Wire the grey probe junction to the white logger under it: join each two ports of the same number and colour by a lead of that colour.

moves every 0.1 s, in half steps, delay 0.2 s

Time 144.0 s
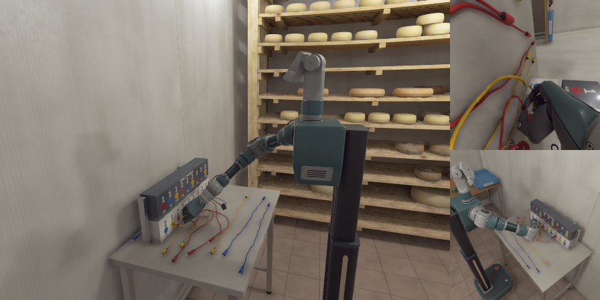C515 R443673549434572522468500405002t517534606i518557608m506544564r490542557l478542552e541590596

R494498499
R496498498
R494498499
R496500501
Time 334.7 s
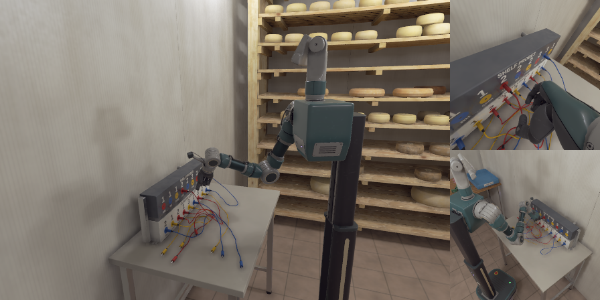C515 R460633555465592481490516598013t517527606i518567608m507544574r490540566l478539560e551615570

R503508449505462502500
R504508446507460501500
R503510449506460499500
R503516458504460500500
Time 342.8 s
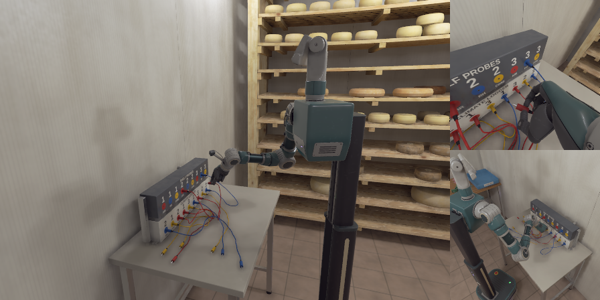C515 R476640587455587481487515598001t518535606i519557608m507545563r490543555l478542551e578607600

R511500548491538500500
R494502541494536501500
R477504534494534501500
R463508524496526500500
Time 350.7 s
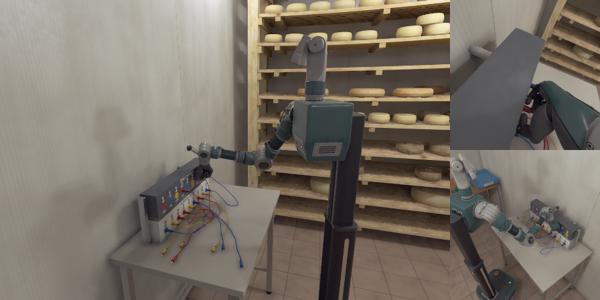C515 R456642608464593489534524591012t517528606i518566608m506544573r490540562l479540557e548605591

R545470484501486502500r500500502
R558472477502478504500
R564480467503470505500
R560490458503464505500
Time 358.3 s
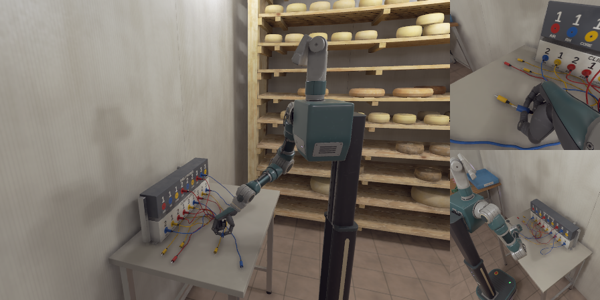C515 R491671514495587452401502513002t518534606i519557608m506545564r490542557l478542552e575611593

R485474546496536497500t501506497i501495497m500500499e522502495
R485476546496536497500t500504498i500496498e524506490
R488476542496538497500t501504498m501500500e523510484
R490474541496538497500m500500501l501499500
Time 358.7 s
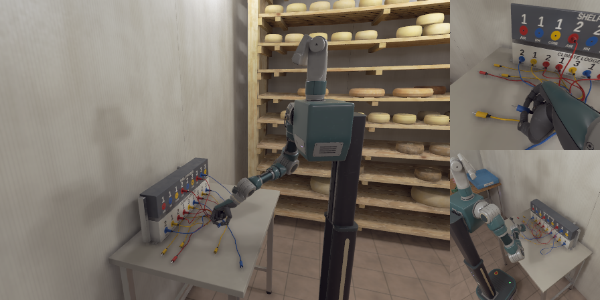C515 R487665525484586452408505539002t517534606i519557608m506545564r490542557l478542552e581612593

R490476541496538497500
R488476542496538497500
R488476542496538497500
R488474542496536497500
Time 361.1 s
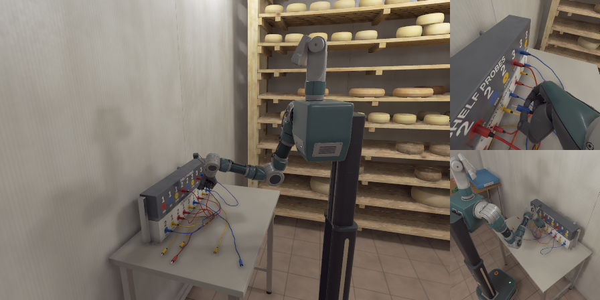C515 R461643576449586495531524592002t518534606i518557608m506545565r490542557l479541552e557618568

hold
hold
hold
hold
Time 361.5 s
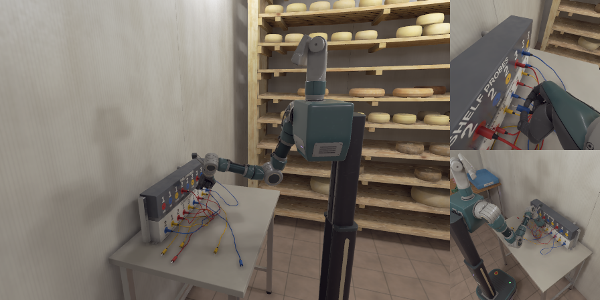C515 R459643576449586494531524592002t518534606i518557608m506545565r490542557l479541552e555617569

hold
R494498501499502498500
R484496504498502496500
R478494505497502495500
R479494506499502494500
R480494506
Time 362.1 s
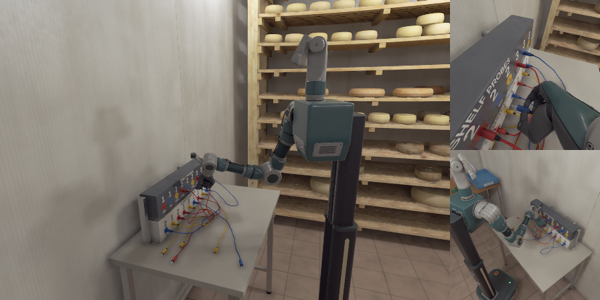C515 R458643577450587494532524592002t518534606i518557608m506545565r490542557l479541552e553617568

R482496505
R486496503500500500500
R490498503
R494498501
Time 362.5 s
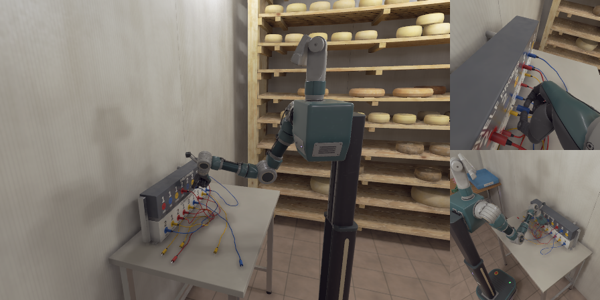C515 R453642578453588494533524591002t518534606i518557608m506545565r490542557l479541552e548614568

R496498500
R496498500
R496498500
hold
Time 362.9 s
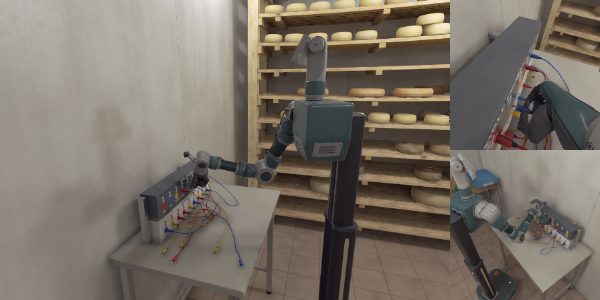C515 R451642579453588494533524591002t518534606i518557608m506545565r490542557l479541552e546614568

hold
hold
R500498500t500508496i501493496m500500501r500500501l500500501
R499498498t501513493i502488493
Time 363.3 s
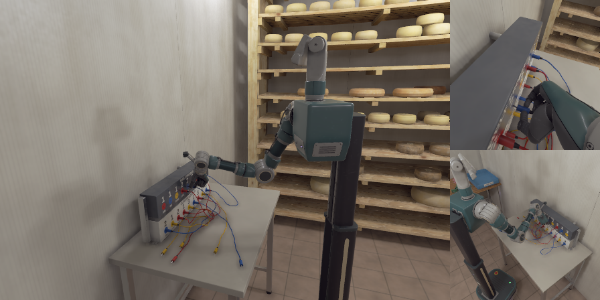C515 R450642579453588494533524591002t518534606i518557608m506545565r490542557l479541552e545613568

R497498499t502516491i503486491m500500499r499500500l500501500
Rr499500499l500501499
R494496496500500500500t503519489i499481487r500501498
R494498496t504515492i501484490m500500499l500500498
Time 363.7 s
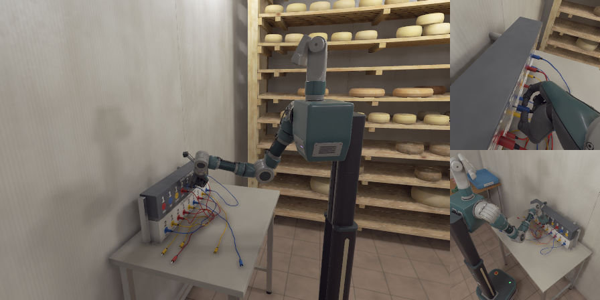C515 R450642580453588494534524591001t517535606i524557609m506545565r490542558l478541553e545613568

R493496499t504516491i503483489
R491498500t505519488i504480486
R489498501t505522485i505478483
R489496501t506525483i506476481
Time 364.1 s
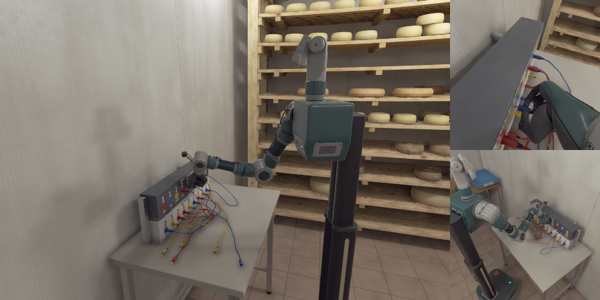C515 R449642580453588494534524591000t516535606i519557609m506545563r490543556l478542551e543612567

R487496502t506527480i506474477
R486496503t507529477i508472474
R487496502
hold
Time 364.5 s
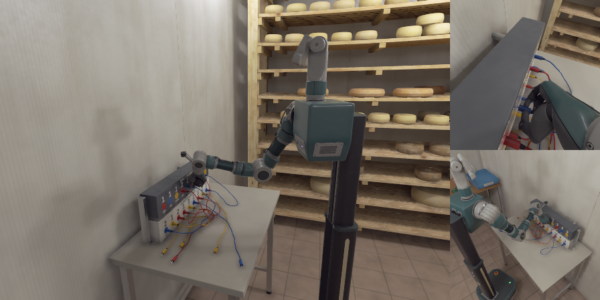C515 R448642580454588494534524591000t516536606i518557609m506545563r490543556l478542551e542612567

Rt507528478
hold
R494498501
R489498501
R485498501
R483498502
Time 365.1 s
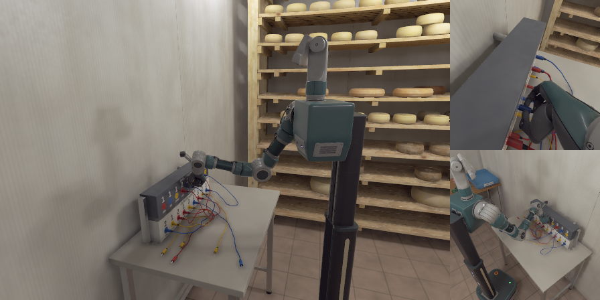C515 R446642580453588494534524591000t516537605i518558609m506545563r490543556l478542551e541611567

hold
R492498502
R501498502t506521485i506475482
R503498501t502508496i502490496
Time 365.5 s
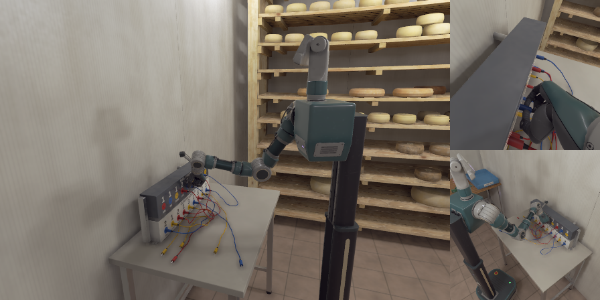C515 R446642580454588494534524591000t515538605i518559608m506545563r490543556l478542551e540611567

Rt500499500i500501500
Rt500499500
Rt500498500i499503500
Rt500498500
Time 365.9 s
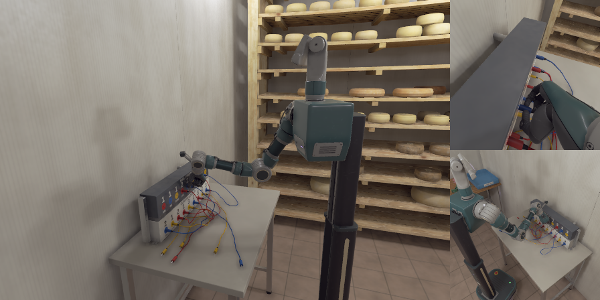C515 R446642580453588494534524591000t515537605i518559609m506545563r490543556l478542551e541612567

Rt500496500i499504500
Rt500496500
Rt501497500i500502499m500499503r500499502l500499502
Rt502499501i500500499m500500506r500498504l500499503
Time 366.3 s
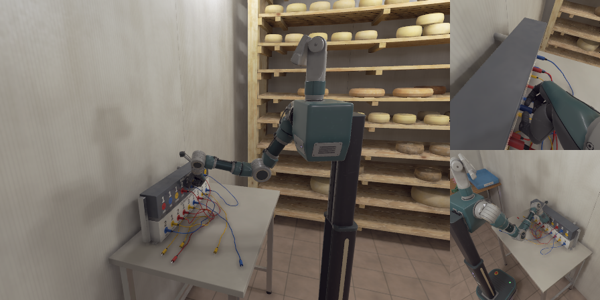C515 R446642580453588494534524591004t515534605i518562609m506545563r490543556l478542551e541612567

Rt502497501i500502499m500500506r500498507l501498506
R505494497t501496501i499503500m500500506l501500504
R511488495i500503500m500499505l500500502
R519478493500498500500r500500502l500500502e509502509
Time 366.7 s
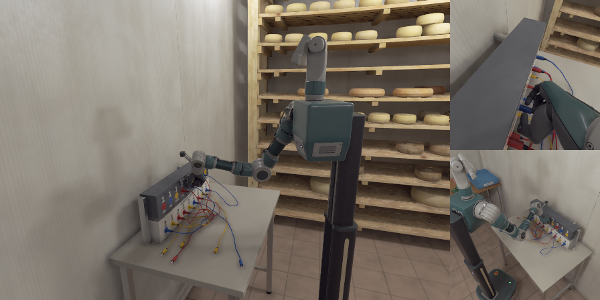C515 R446642580453588494534524591008t516531605i518564608m506544567r490542559l478541553e541612567

R528472488501496502500m500500502r500500502e518506513
R544470484501488502500
R558472477503480501500m500500501r500500502l500500501
R559476466504472503500r500499501l500500501
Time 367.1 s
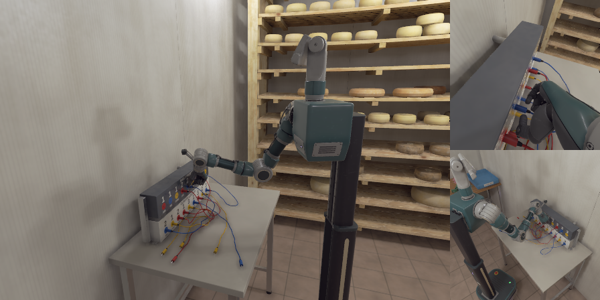C515 R449638579453588494532524592013t517527606i518567608m506543573r490541564l478540557e544612568

R551484451505468504500
R528494432505466504500
R504500415505464502500l501499501e513504498
R487504404505464502500e495500489
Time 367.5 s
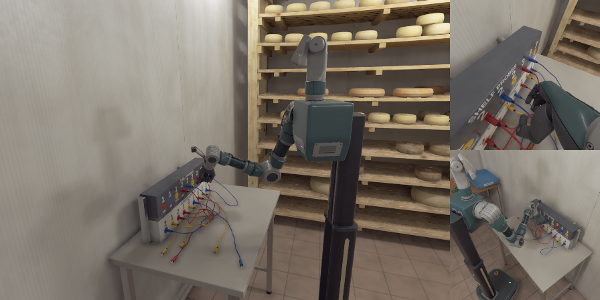C515 R461633572453587487515522596013t517527606i518567608m506543574r490540566l478540559e555616572

R480506400505466504500e487500484
R479506396505466504500
R479506396505464504500
R479506396504464503500e476496479
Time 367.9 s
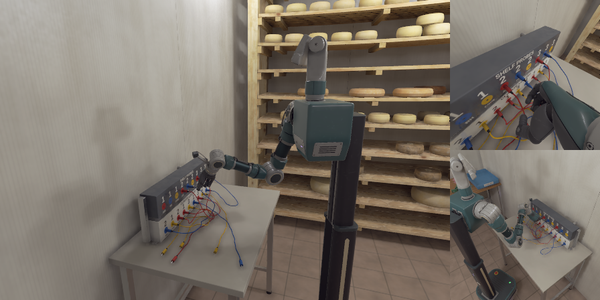C515 R459634553455587479490519598013t517527606i518567608m506543574r490540566l479539560e556617569

R479506396502466504500e465486498
R478506399505466504500e462484497
R478506399505464504500e457482495
R479506396504464503500e453480492
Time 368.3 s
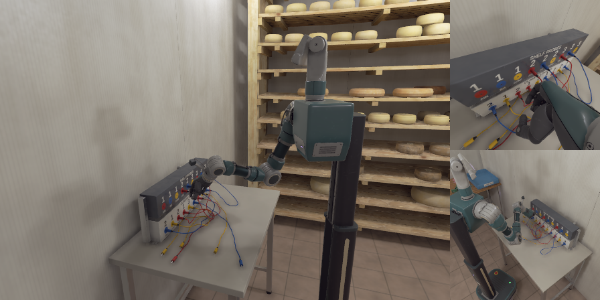C515 R454635531459586470465515592013t517527606i518567608m506543574r490540566l479539560e550616565

R479508401504466503500e458482483
R474518410503466505500e468486476
R470530423503464505500
R462550448504464503500
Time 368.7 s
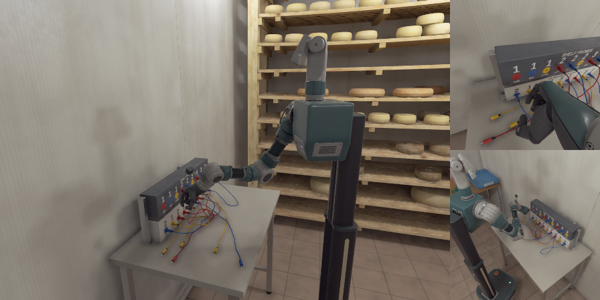C515 R450637510466587464442511581013t517527606i518567608m506543574r490540566l479539560e541612562

R458568470504466503500
R452582484503466505500
R450588490503466505500
R453590492505466504500e465476489
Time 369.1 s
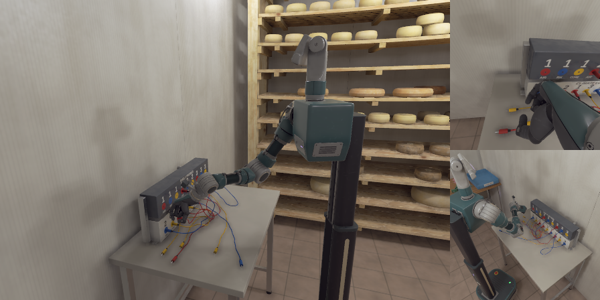C515 R442647497473587459423507564013t517527606i518567608m506543574r490540566l479539560e536610559

R459586494505466504500
R470578498505466504500
R482566500502470504500
R494544501502478504500
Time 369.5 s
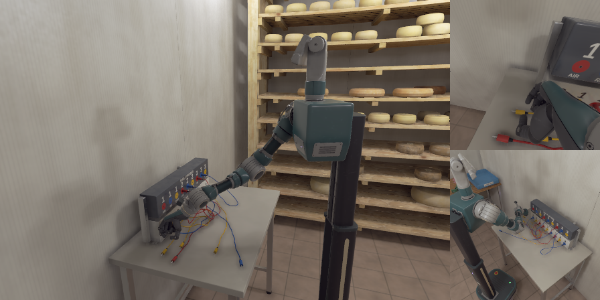C515 R433665495482588456410503543013t517527606i518567608m506543574r490540566l479539560e529605556

R499526503502486504500
R502510499
R502504499
R502500499500500500500
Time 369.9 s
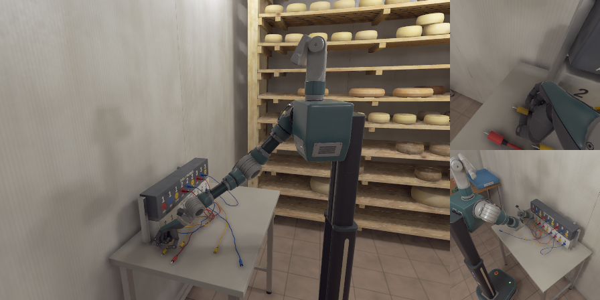C515 R430675495488588454404501527013t517527606i518567608m506543574r490540566l479539560e526602552

hold
hold
hold
R502500499
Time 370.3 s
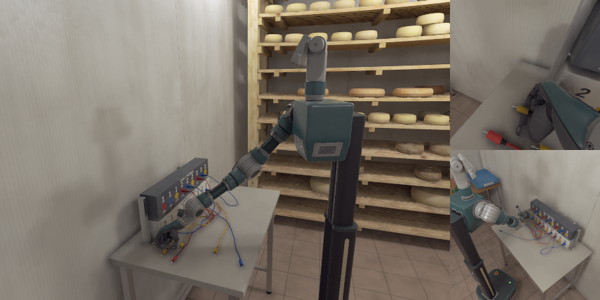C515 R430677495488588454403500525013t517527606i518567608m506543574r490540566l479539560e525602552

R499508498
R496514497500498500500
R496518497
R497518499
R500514500
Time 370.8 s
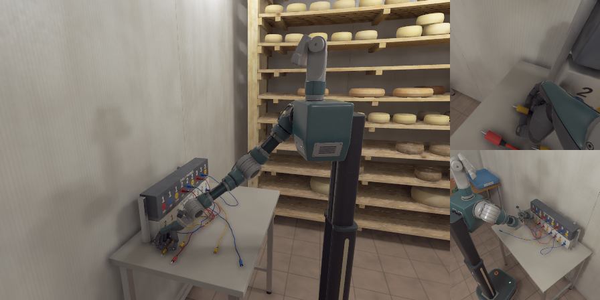C515 R429678495488588454403500525013t517527606i518567608m506543574r490540566l479539560e524601550

R502510499t501503500i500497500
R504508500502500499500t500504500i500495500
R504504500t500504501
Ri500496501
